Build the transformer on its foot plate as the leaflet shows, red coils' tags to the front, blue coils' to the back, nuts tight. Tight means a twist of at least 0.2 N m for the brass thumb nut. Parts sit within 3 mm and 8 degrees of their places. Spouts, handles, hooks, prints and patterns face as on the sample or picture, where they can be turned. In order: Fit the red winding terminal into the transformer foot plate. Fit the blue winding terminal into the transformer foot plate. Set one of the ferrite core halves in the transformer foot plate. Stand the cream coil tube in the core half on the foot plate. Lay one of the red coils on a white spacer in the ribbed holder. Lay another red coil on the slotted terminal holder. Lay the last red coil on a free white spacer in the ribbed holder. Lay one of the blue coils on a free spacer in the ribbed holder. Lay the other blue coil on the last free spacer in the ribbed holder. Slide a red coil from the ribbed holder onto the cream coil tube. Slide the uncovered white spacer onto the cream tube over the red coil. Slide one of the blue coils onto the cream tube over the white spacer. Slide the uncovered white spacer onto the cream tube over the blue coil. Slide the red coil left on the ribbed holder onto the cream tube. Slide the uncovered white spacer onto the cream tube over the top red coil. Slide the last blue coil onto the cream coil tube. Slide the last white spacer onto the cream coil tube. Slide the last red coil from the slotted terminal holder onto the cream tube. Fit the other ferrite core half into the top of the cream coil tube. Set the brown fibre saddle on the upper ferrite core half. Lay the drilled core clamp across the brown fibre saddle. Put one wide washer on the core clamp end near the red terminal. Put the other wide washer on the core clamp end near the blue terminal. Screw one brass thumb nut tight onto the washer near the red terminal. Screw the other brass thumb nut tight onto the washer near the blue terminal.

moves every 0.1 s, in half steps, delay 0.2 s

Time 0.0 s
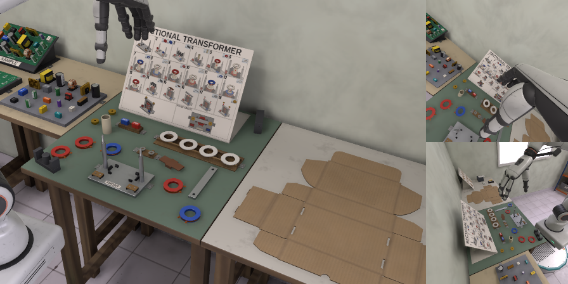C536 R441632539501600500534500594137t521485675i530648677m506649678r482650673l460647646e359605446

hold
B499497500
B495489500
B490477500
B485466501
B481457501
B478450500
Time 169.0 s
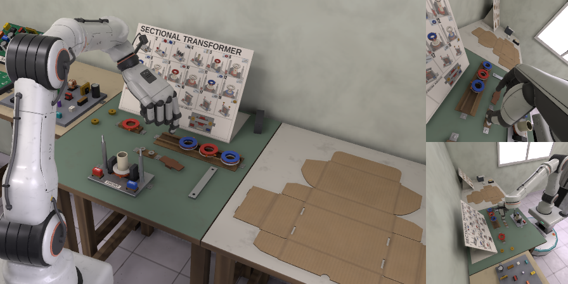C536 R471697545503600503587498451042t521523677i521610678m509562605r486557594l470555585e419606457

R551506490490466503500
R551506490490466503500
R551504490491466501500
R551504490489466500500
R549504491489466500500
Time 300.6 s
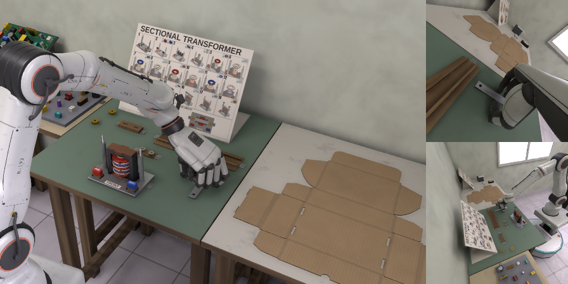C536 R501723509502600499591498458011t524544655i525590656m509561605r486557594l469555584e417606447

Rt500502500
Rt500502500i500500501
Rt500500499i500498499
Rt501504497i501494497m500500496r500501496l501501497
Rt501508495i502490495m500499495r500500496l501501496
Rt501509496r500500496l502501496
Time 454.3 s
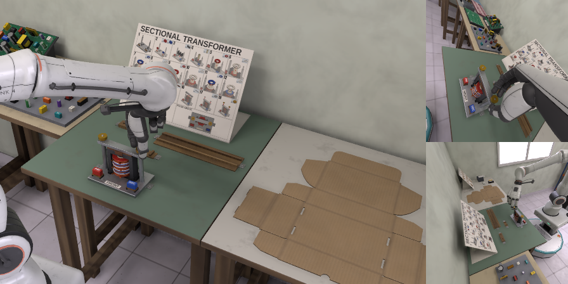C536 R458690505501600501455500589032t521540676i534593678m509593678r486557593l470555584e398599418

R504500501497404503500
R502502501497414503500
R502506501497438503500
R502506501497464503500
hold
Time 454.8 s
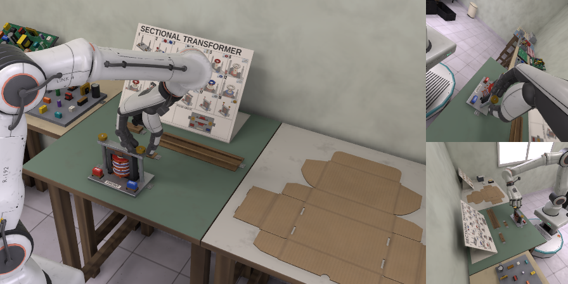C536 R459690505501600501405500531032t521540676i534593678m509593678r486557593l470555584e416603434

R500500500
hold
R499498497500500500500
hold
hold
R500500500t500505500i500496500m500495500
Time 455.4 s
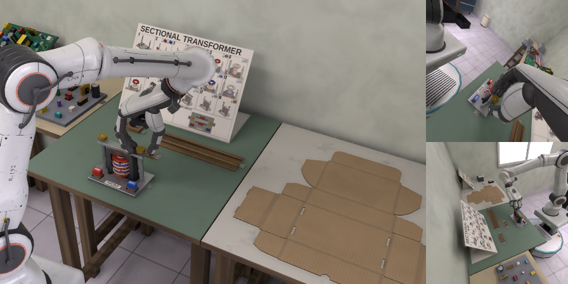C536 R459690506500600500403500525032t521540676i534593678m509593678r486557593l470555584e417604436

hold
Rm500495500
Rt500504500i500496500m500495500
Ri500496500m500499500
Rt500504500i500496500
Rt500504500i500496500
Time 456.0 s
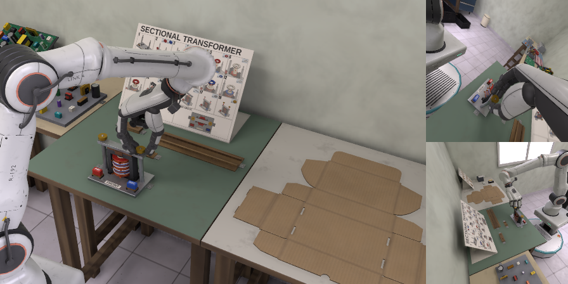C536 R459690506500600500403500525020t521546676i534588678m509588678r486557593l470555584e418604436

Rt500502499i499499500m500497499
Rt501509497i498496498m499493497r500501497l501501498
Rt502516494i498493497m499489496r500500496l501501496
R499498497500512500500t502518494i498491497r500500496
R499498497500538500500r500500496l501501496
R499498497501564498500r500500496l501501497
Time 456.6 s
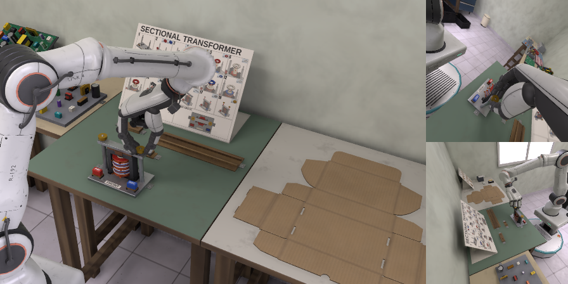C536 R459691506500600500403500526015t522549676i533585677m508586677r486557590l470556581e417603435

R497498497501584498500r500501496l501501497
R497496497501594498500t501516495r500501496l500501497
R499496497503592499500
R499498497503588499500r499501496l500501497
R499498497503580497500
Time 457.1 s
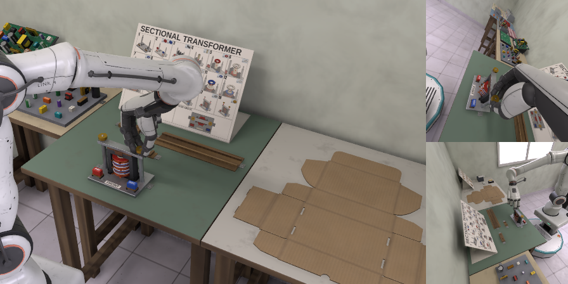C536 R459691505499600499443501582015t521550676i533585678m508586678r486558585l470558576e401599421

R498498499501570496500r499501497l500501497
R500498500501564496500
R501498498501558496500r500502498
R501498498501550496500
R501498498501544498500
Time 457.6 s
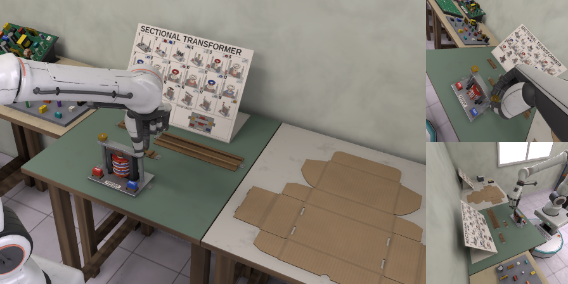C536 R458691505499600500509500600015t521550676i533585678m508585677r486559580l469559573e384600407

R501498498499542497500
R501498498499540497500
R501498498499540497500
R503500499498540499500
R503500499498540499500
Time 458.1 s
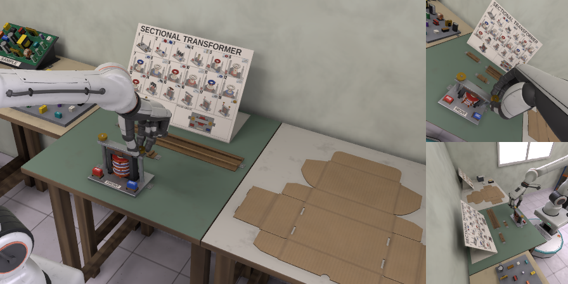C536 R458691505499600500549500587015t522550676i533585678m508585678r486560580l469559572e380602398

R501498498499540497500
R501500498499540497500
R503500499498542499500
R503500499498548499500
R503500499498552499500t499516495m500493497r499501499
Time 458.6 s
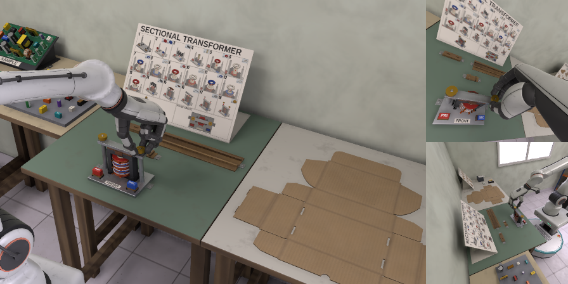C536 R458690506500600501578500562014t522550676i533585678m508585677r486560580l469559572e383602395

R503498499498554499500
R503498499497566501500
R503498499497584501500
R504500500497598501500
R503498497497602501500
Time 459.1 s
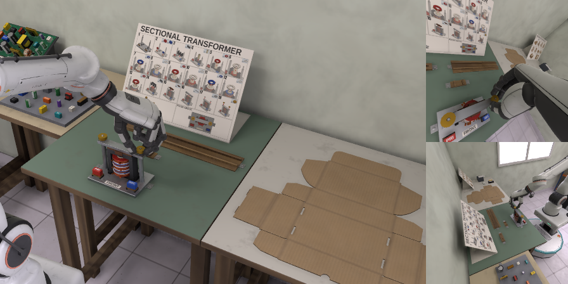C536 R458690506500600501599500511015t521549676i533585678m508585677r485561579l469559572e392599405

R503498497496604500500
R503500497495608502500t501518494m500494498
R503500497497606503500
R503498497499604504500
R501500496499606504500
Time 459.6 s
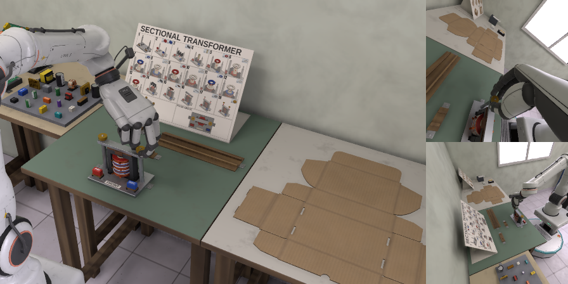C536 R458690506501600501564500423015t520548676i533583677m508584677r485561579l469559572e402601435

R501500496499606504500
R501498496499606504500
R501498496500606504500
R501498496501602503500
R501498496501600503500
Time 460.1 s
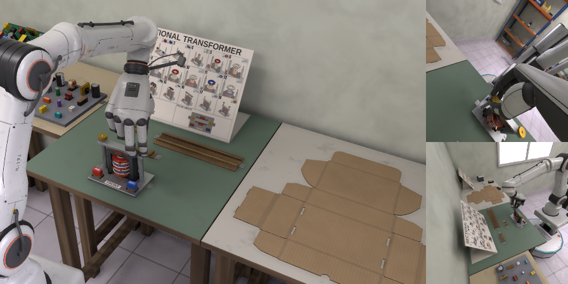C536 R459690506502600500470500405015t519548676i533583677m509585678r485561579l469559572e415608451

R500498496503592503500t505518494i499494498m500493497
R499498497503580503500
R501496498503560503500
R499496497504530501500
R499498497504510501500
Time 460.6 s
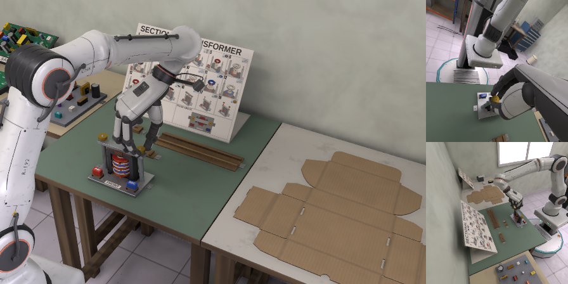C536 R459691506501600498409500460014t519549676i533584677m509585678r485561579l469559572e422608447

hold
hold
R499494497t503511497i499495498m500495498
R499494497502494501500t501503500i500499500m500499500
R498494499502472501500t500499500i500501500m500501500l500500501
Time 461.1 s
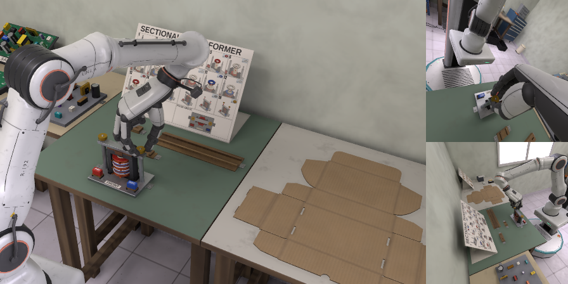C536 R459691506500600499405500468015t519549676i533584677m509586678r485561579l469559572e422608446

R498494499502446501500t500499500i500502500m500501500l500500501
R498496499502424501500t500499500i500502500m500502500l501500500
R497500501500410500500t500498500i500503500m500502500l501500500
R497500501498400499500t500495499i500505500m500505499r500499502l501499502
R496500500498394499500t501494499i500505500r501495505l501496504
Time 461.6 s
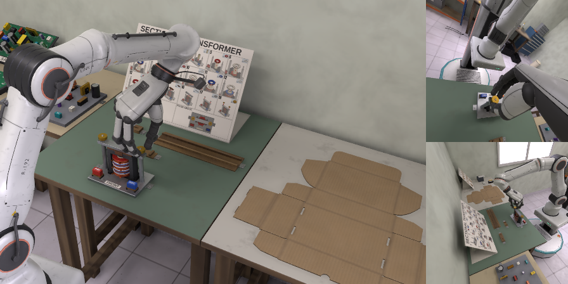C536 R459690506500600501430501429020t519546676i534586678m508589678r485561579l469559572e419609450

R496498500498392499500t502495500m500503500r500497508l501497507
R496498500498392499500t502498501i500502501r500499505l501499504
R496498499498394499500r500500504l501500503
R497498497500394500500i500501500r500501505l501500502
R497498497500392500500r500501505l500500502
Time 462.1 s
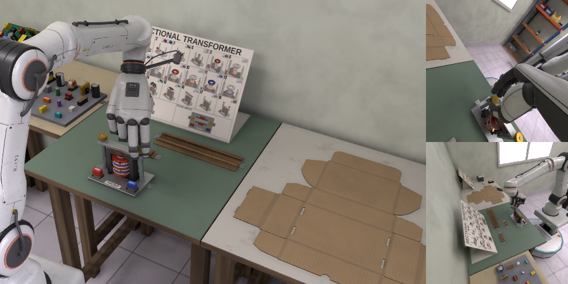C536 R459690506500600501523500403032t521540676i534592678m508593678r486557587l469556579e406603442

R494500498500392500500r500501504l500500502
R494500498502394501500r500500503l500500502
R495498496502394501500r500499502l501500502
R498498495503398499500l501500502
R498500495504404500500l501500502
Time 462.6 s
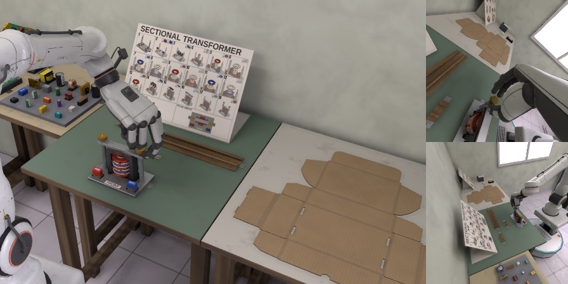C536 R458690506499600499595500470032t521540677i534593678m508593678r486558593l469556582e395599414

R497500497504416501500
R499498497504436500500
R501498498504448500500
R499498497504452501500
R499500497502454501500
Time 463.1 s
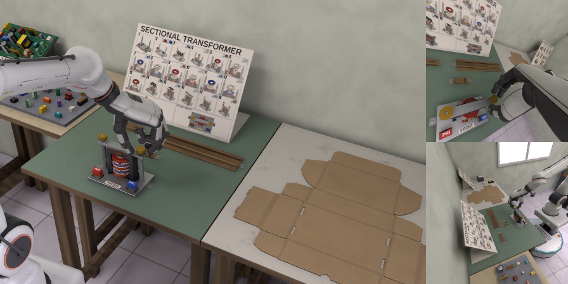C536 R458690506500600499589500546032t521540677i534593678m508593678r486557594l470556584e385602396

R500498500502456501500
R502498501504458501500
R503498499504460501500
R501500498504462501500
R502500501503462503500
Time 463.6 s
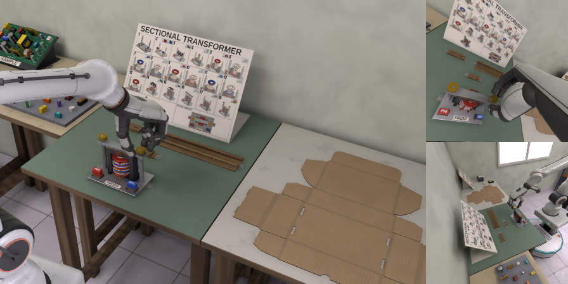C536 R458690505501600499562500579032t521540677i534593678m508593678r486557594l470556584e380602397

R502498501501460503500
R502498501502456501500
R500500500502454501500
R502498501501454503500
R502498501501454503500
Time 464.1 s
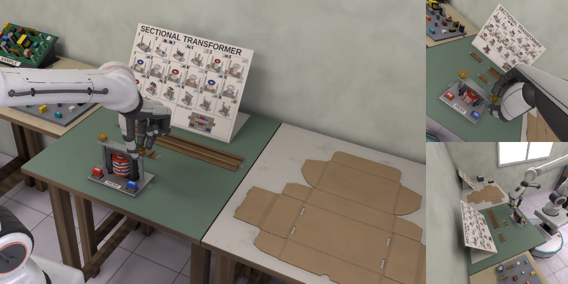C536 R458690505501600499526500597032t521540677i534593678m508593678r486557594l470556584e382600404

R502498501501444503500
R502500501501434503500
R504500501500428504500
R502500501499420504500
R502500501499412502500
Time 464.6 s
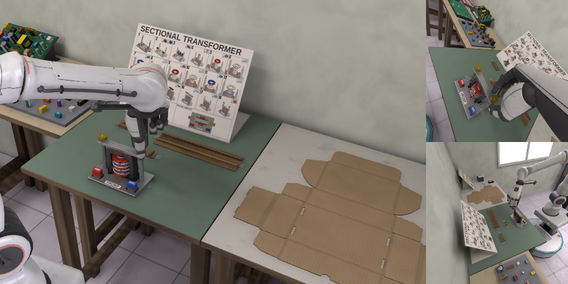C536 R459690505502600500471500596032t521540677i534593678m508593678r486557594l470556584e395599416

R502500501499406504500
R501500503499402504500
R501504503497424503500
R501506503497450503500
R500504500497476503500
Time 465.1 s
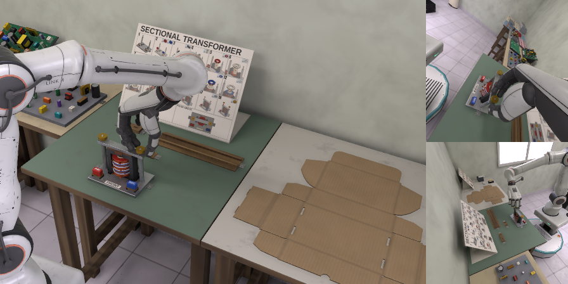C536 R459690505501600502409500541032t521540677i534593678m508593678r486557594l470556584e415602433

R498500499497492501500
R498498499
hold
Rt500502500i500499500m500498500
Rt500505500i500496500m500495500
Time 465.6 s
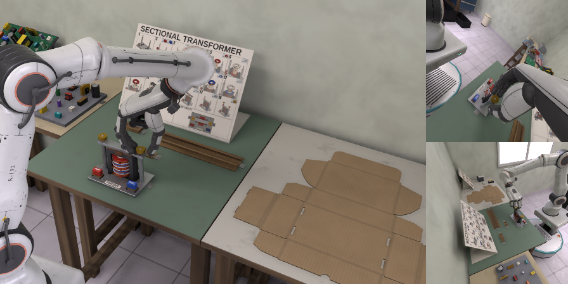C536 R459691506501600501403500525032t521540677i534593678m508593678r486557594l470556584e417603436

Rm500495500
Rt500504500i500496500m500495500
Rt500504500i500496500m500495500
Rt500504500i500496500m500499500
Rt500504500i500496500
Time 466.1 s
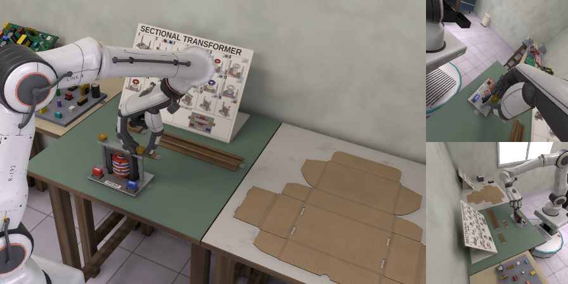C536 R459691506500600500403500525020t522546677i534588678m508587679r486557594l470556584e417603436

Rt499500500i500501500m500498499
Rt500506498i499498499m500494498r500500499l500500499
Rt501512496i499494498m500491497r500500496l500500496
R501500498500502500500t501514496i499493498l501501496
R499498497500522500500m500492497r500500496l501501496
R499498497500548500500r500500496l501501497
R499498497500572500500t502515495i499493498m500491496r500500496l501501497
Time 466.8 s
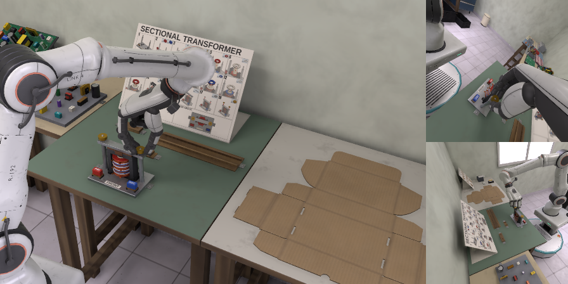C536 R459691506500600500404500527015t521549676i534585678m509586678r486557590l470556580e416603434

R499498497500590500500t502517495i499492498m500490496r500501496l500501497
R499498497503596499500t502518494i498492497r500501496l500501497
R499498497503592497500m499489496r500501496l500501497
R499498497503584497500r500501496l500501497
R499498497503574497500t502518494l500501497
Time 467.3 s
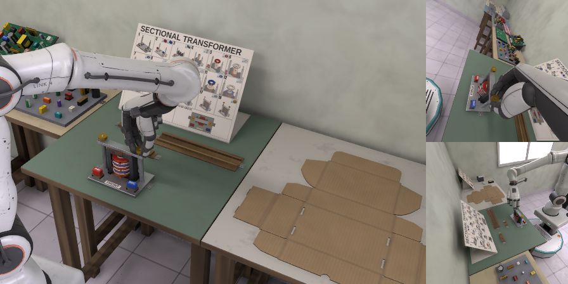C536 R459691505499600499449500586015t521549676i534585678m509586678r486558584l470558576e399599419

R498498499501568496500m500490496r499502498
R498498499501564496500
R501498498501554498500
R501498498501546498500r500502499
R500498500499542497500
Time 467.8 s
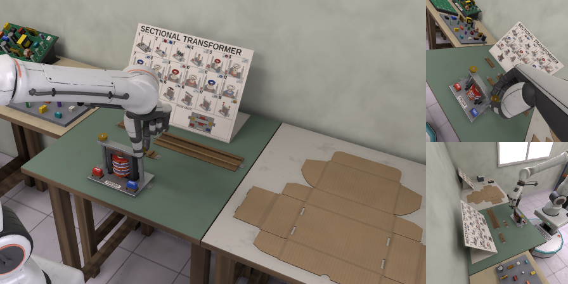C536 R458691505499600500513500599014t522550676i534585677m509585678r486560580l469559572e384600406

R500500500499542497500
R500500500499542497500
R501498498501540498500
R501500498501540498500
R501500498498540499500
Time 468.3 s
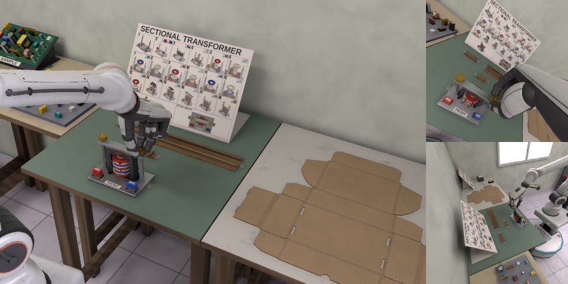C536 R458691505499600500552500586014t522550676i534585677m509585678r486561580l469559572e380602398

R501500498498540499500
R503500499498540499500
R501500498498546499500
R503500499497552501500
R503500499497554501500
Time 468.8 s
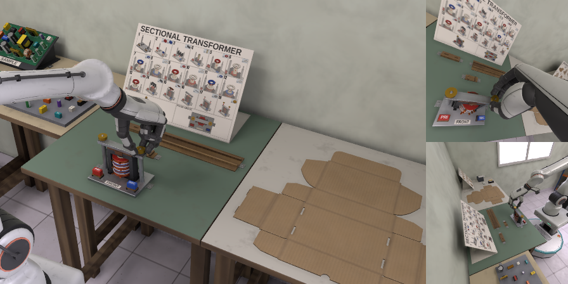C536 R458691506500600501580499560015t522549676i534585677m509585678r486561580l469559572e384602395

R503500499498556499500
R503500499498570499500
R503500499497588501500
R504500500497600501500
R504498500496604500500
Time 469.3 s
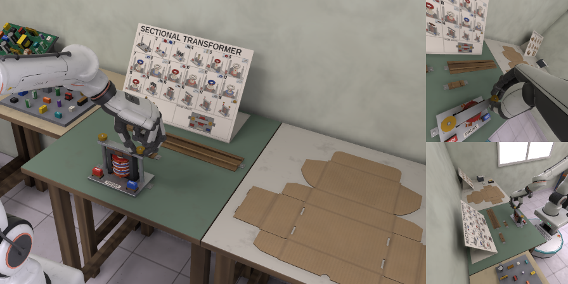C536 R458691506500600502600500504015t523549676i534585677m509584678r486561580l469559572e393599407

R503498499496604500500
R503500499497606501500
R505500498499606504500
R505498498499604504500
R503498497499604504500
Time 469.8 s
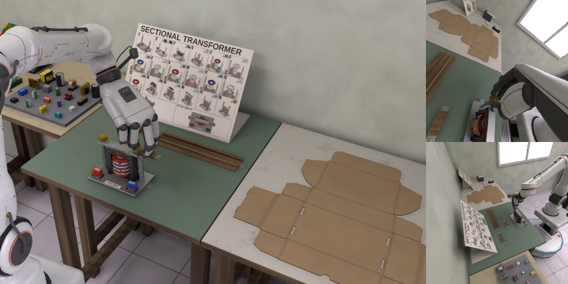C536 R458691506501600501557500418015t522548676i533584677m509584678r486561580l469559572e403602438

R503498497499604504500
R503498497500604504500
R503498497501606503500
R504498495501602503500
R502498494501598503500
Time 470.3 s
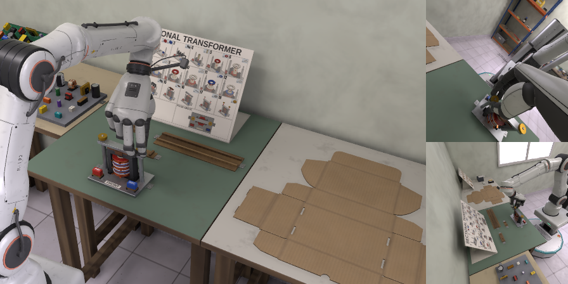C536 R459691506501600500463501407015t521548676i533584677m509584678r486561580l469559572e416608451

R501498496503588503500
R501498496504572501500
R501498496504548501500
hold
R501498498504504501500
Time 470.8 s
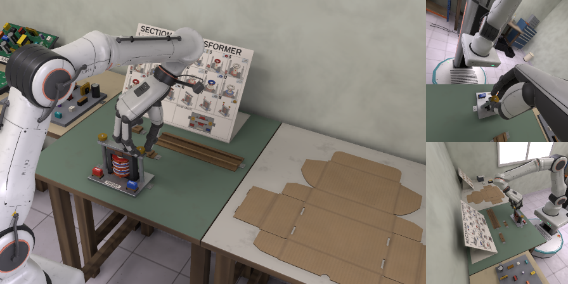C536 R459691506501600499407500463015t521548676i533584677m509584678r486561580l469559572e422608447

hold
Ri499494498m500492496
R501496498t501509497i500497499m500496498
R501494498t500499500i499500500m500499500
R499494497500484500500i500501500m500501500
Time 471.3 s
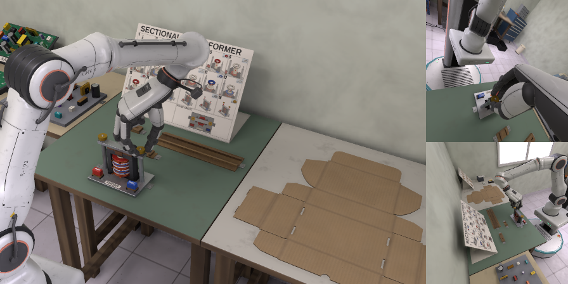C536 R459691506500600500405500467015t521549676i534584677m509585678r486561580l469559572e422608446

R499494497501456498500t500498500i500501500m500501500
R500496500501430498500t500498500i500502500m500502500
R500498500500414500500t500497500i500503500m500502499
R498500499498404499500t500494500i500506500m500505499r500500504l500499502
R497500501498396499500t501495500m500505499r500500506l501497508
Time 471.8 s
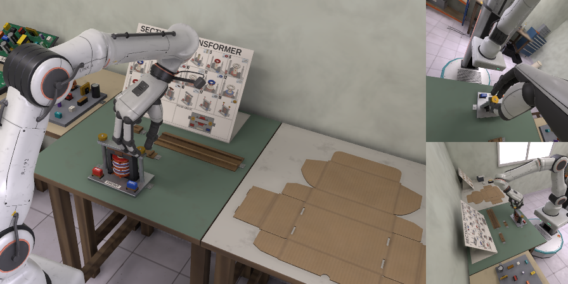C536 R459690506500600501431501427022t520545676i533587677m509588678r486561580l469559572e419609450

R496500500498394499500t501497500r500498506l500498506
R496500499498392499500m500501500r500496509l501496505
R497498497499392497500r500496506l501498504
R497498497499392497500i500501501r500498505l501498504
R497498497501392498500r500500503
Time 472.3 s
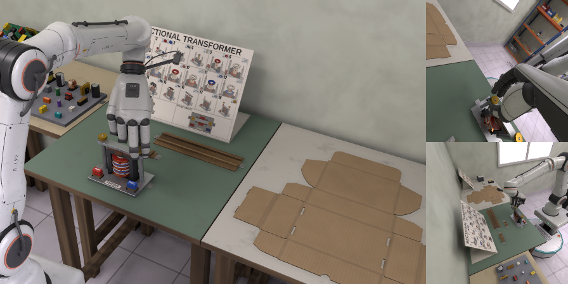C536 R459690506500600501525501403031t521540676i534592677m509593677r486557591l470555580e407604444

R499498497501394498500l501501502
R499498497500394500500
R496498499502394501500l500501502
R497500497503396499500
R498500495503402499500
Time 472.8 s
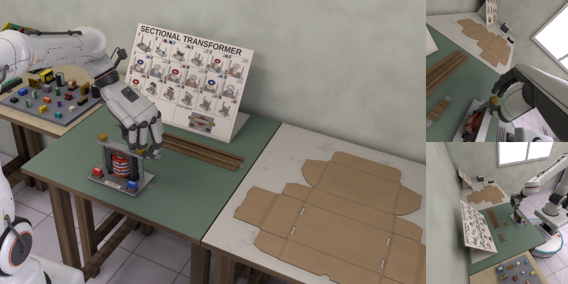C536 R459690506499600499596501472032t521540676i534593678m509593677r486557594l470555584e396599416

R497498497504410500500
R499498497504428500500
R499498497504444500500
R501500498504452501500
R501498498504454501500
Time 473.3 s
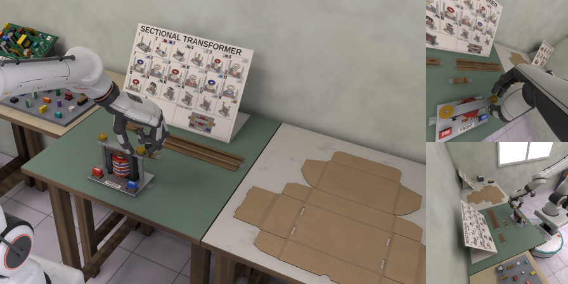C536 R458690505500600499588501547032t521540676i534593678m509593677r486557594l470555585e386601397

R500498500504456501500
R500498500504458501500
R503500499504460501500
R503498499504460501500
R503498499502462501500
